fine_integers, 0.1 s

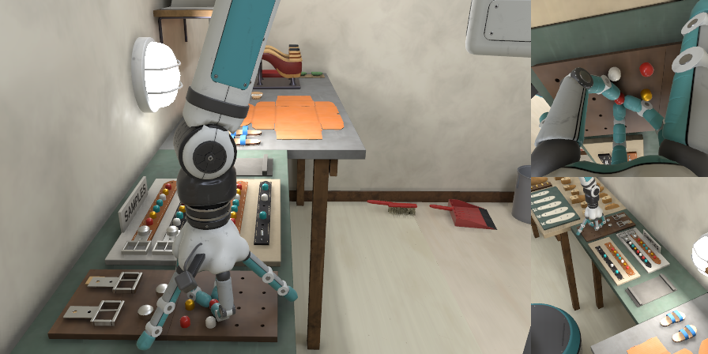R 439 363 -1, 0 0 -100, 79 -61 0, 10, tips 0 -13 132, 108 -35 133, 8 11 132, -8 11 132, -110 -35 132. Base. Camera 134 798 437, 41 -82 -40, -90 -44 -1
43864,36255,-106,-28209,-13809,-65,1042,0,-1284,13213,10827,-3506,13336,791,1071,13215,-797,1086,13203,-10952,-3544,13237,0,0,0

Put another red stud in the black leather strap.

43853,36232,-198,-28209,-13809,-58,0,0,-834,12805,10353,-3348,13708,493,702,12881,-505,727,12867,-10423,-3385,13660,-6,-20,0
